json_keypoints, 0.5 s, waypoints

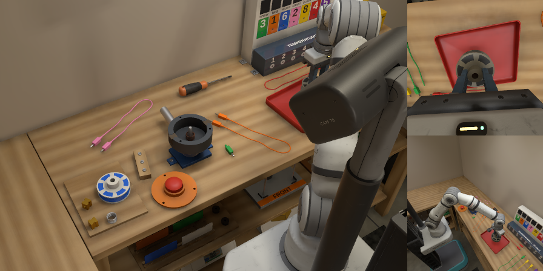R 495 -377 948, 0 0 -100, 0 100 0, 30. Base. Camera -334 593 1920, 59 -39 -71, -53 -84 2
{"arm": {"points": [495.1, -376.9, 1067.8, 494.9, -401.9, 947.8, 495.1, -351.6, 947.9]}, "base": [0.0, 0.0, 0.000]}

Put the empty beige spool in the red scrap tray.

{"arm": {"points": [493.7, -398.0, 1019.6, 494.5, -408.4, 899.6, 494.8, -388.4, 899.6]}, "base": [0.1, -0.1, 0.000]}
